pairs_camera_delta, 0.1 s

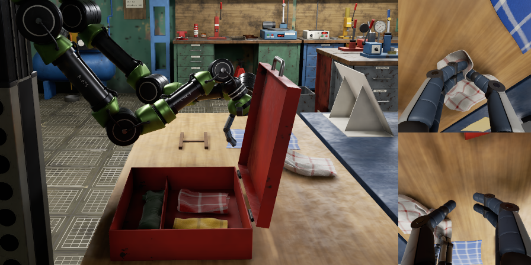R 135 28 1498, 0 96 27, -99 -3 11, 32, tips 0 -25 146, 12 24 146, -12 24 147. L 262 39 1680, 18 96 23, 82 -27 50, 0, tips 0 6 146, 12 -4 147, -12 -4 148. Base. Camera 545, 0 -96 -27

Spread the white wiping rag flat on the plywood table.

R: position x=+30 y=+7 z=+12 rotation rx=+0.1 ry=+0.0 rz=-0.3 grip=-1 thumb thumb_x=+0 thumb_y=+0 thumb_z=-1 index index_x=+0 index_y=+0 index_z=+0 middle middle_x=+0 middle_y=+0 middle_z=+0 | L: position x=-3 y=-3 z=+13 rotation rx=+1.8 ry=+7.8 rz=+5.4 thumb thumb_x=+0 thumb_y=-18 thumb_z=-9 index index_x=+0 index_y=+13 index_z=-7 middle middle_x=+0 middle_y=+16 middle_z=-8 | base forward=+0 left=+0 turn_left=+0.0
